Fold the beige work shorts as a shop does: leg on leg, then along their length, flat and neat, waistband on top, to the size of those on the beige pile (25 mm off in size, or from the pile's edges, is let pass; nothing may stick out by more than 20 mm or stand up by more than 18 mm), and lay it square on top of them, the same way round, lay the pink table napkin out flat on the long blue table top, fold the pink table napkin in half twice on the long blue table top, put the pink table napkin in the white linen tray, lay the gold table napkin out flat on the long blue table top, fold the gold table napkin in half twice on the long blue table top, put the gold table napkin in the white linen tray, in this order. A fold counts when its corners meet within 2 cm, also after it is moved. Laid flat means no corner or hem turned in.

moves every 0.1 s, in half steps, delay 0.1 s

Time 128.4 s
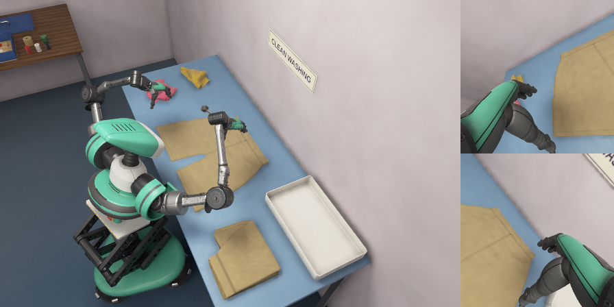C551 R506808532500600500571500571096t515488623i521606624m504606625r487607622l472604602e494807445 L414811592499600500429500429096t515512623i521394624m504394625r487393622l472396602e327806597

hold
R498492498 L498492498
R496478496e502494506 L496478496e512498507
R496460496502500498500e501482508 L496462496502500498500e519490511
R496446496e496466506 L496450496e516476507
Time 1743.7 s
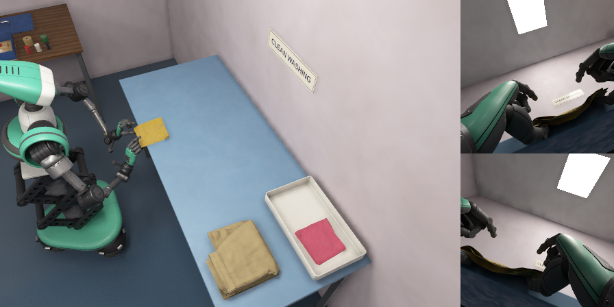C551 R380875577566487574488401494030t515521623i515586625m507544574r490540566l479539560e340858476 L367876606599487501512599506033t514483623i515413626m506456575r490460566l479461560e282845648

R502492500498500502500 L500492500498500502500t501510501
R502492500t500494500 L500492500500500504500t500508500
R500490500498500504500 L500492500498500504500
R500490500496500506500 L500492500496500506500
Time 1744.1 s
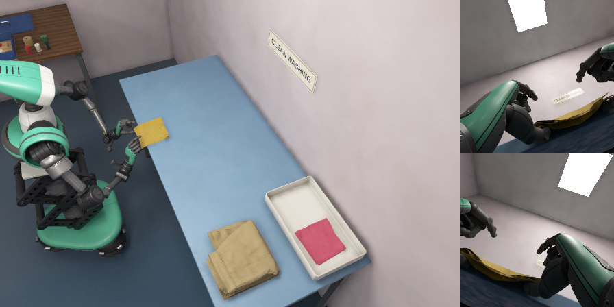C551 R380874577565489575489401495042t515508624i515586625m507544574r490540566l479539560e340857474 L367874606599490501510599505041t515491625i515413626m506456575r490460566l479461560e281844650

R500492500497500508500 L502490500497500508500
R502492500497500508500 L502490500497500508500
R502490502497500508500 L502490502497500508500
R502490502495500508500 L502490504497500508500
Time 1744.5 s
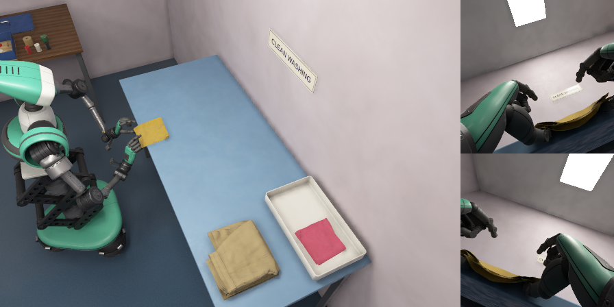C551 R381873577566494575494400497043t515507624i515586625m507543574r490540566l479539560e340856471 L367873606600494501506600503043t515493624i515413626m506456575r490460566l479461560e280843652

R504492502495500508500 L504492502497500508500
R504492502497500508500 L502492502497500508500
R502494500498500506500 L502494500496500506500
R502496500 L502496500
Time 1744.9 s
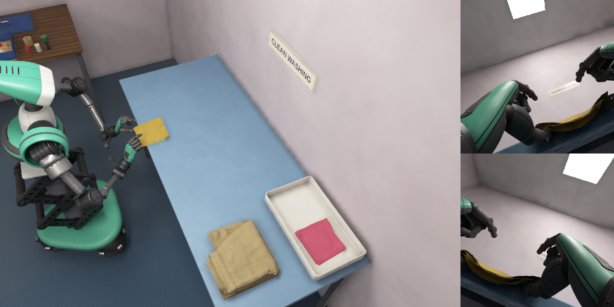C551 R381871578566501575501400500043t515507624i515586625m507544574r490540566l479539560e340855469 L368872607600501501499600500043t515493624i515413626m506456575r490460566l479461560e278840654

L502498500
R500498500
hold
hold
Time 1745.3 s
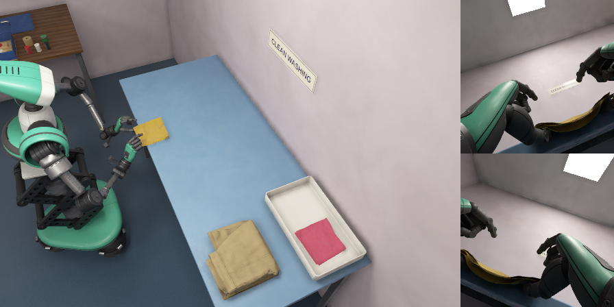C551 R382871578566502575502400501043t515507624i515586625m507544574r490540566l479539560e340854468 L368871607600503501497600499043t515493624i515413626m506456575r490460566l479461560e278840654

hold
R500502500t500502500i500498500 L498502500t500499500
R500506500t500508500i500492500m500500499r500500499l500500499 L498506500t500493500i500506500m500500499r500500499l500500499
R500508500t500502500i500497500m499500500r500501500l501500500 L500508500t500498500i500502500m500501500r499500500l501500500
R500508500t500504500i500495500r500501500 L500506500t500496500i500504500r499500500
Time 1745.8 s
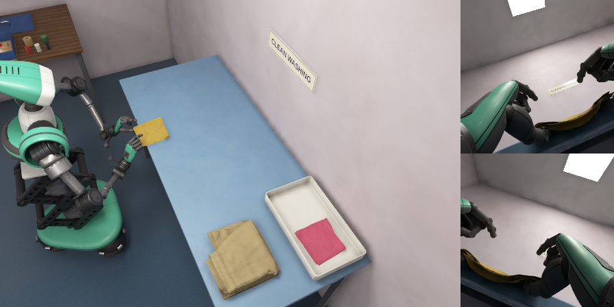C551 R382872578566502575502400501037t515511624i515582625m506544574r490540566l479539559e340855469 L368872607600502501498600499038t515490624i515416626m506456574r490460566l478461559e278840654

R500508500t500503500i500496500r500500501l500500501 L500506500t500497500i500505500r500500501
R500508500t500506500i500495500 L500508500t500494500i500507500
R500506500t500504500i500495500m501500500 L500508500t500497500i500505500m500499500
R500506500t500504500i500495500r500500499 L498506500t500495500i500505500
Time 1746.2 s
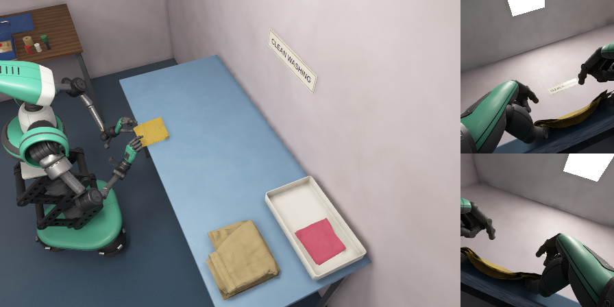C551 R382873578566502575502400501030t515515624i515577625m506543574r490540567l479539560e340855470 L368874607600502501498600499031t515485624i515422626m506457575r490460566l479461560e278841653

R500508500t500504500i500495500 L498506500i500505500
R498508500t500506500i500495500 L500508500t500494500i500506500
R498508500t500504500i500495500 L500508500t500496500i500506500
R500506500t500506500i500495500 L500506500t500494500i500506500
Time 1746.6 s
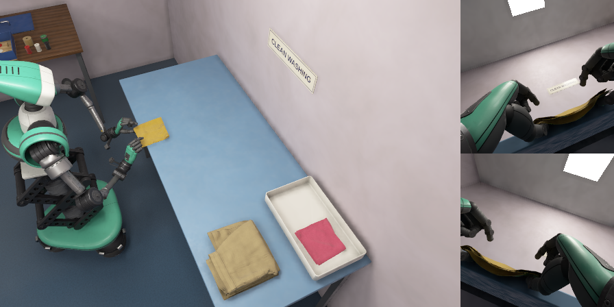C551 R382875578566502575502400501024t515519624i515572625m507543574r490540566l479539560e340856470 L368875607600502501498600499025t515481625i515427626m506456574r490460566l479461560e279842653

R500506500i500495500 L500506500i500506500
R500508500t500506500i500495500 L500506500t500494500i500506500
R500508500i500495500 L498508500i500506500
R500508500t500507500i500495500 L498508500t500493500i500506500
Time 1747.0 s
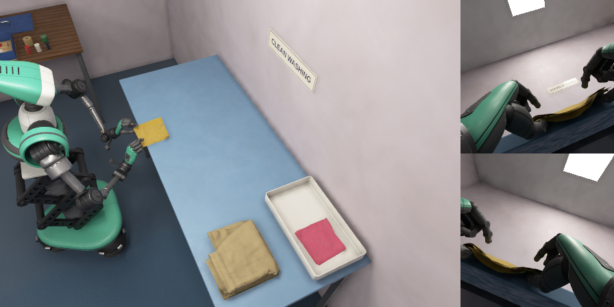C551 R382877578566502575502400501015t515525624i515566625m507543574r490540566l479539560e340856471 L368877607600502501498600499015t515475625i515434626m506456574r490460566l479461560e279843652

R500506500t500505500i500495500 L500508500i501506500
R500506500t500505500i501495500 L500506500t500495500
R500504500t500505500 Lt500495500
Rt500503499i501496499 Lt500497499i500504499
